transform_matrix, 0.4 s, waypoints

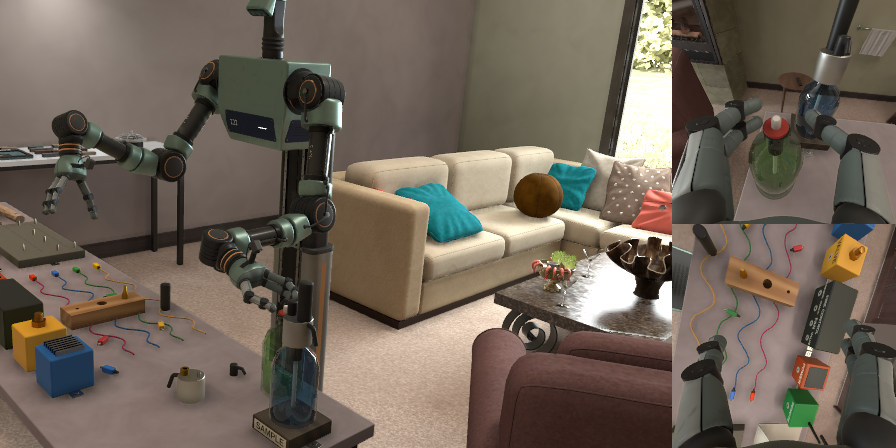R 595 -135 263, 16 37 -92, 91 30 28, 126, tips 0 -75 146, 12 74 147, -12 74 147. L 448 551 203, -5 96 -27, 100 6 2, 48, tips 0 33 146, 12 -32 147, -12 -32 147. Base. Camera 1283 1512 720, -69 -68 -26, -71 70 7
right matrix: -0.378 0.912 0.160 0.595 0.880 0.300 0.368 -0.135 0.288 0.280 -0.916 0.263; gripper: 0.126; thumb: 0.000 -0.075 0.146; index: 0.012 0.074 0.147; middle: -0.012 0.074 0.147
left matrix: -0.034 0.998 -0.053 0.448 0.269 0.061 0.961 0.551 0.963 0.018 -0.270 0.203; gripper: 0.048; thumb: 0.000 0.033 0.146; index: 0.012 -0.032 0.147; middle: -0.012 -0.032 0.147
base: 0.000 0.000 0.000

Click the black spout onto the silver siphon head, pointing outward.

right matrix: -0.378 0.912 0.160 0.595 0.880 0.300 0.369 -0.136 0.288 0.280 -0.916 0.263
left matrix: 0.020 0.995 0.095 0.465 0.187 -0.097 0.978 0.499 0.982 -0.002 -0.188 0.208; middle: -0.012 -0.032 0.146
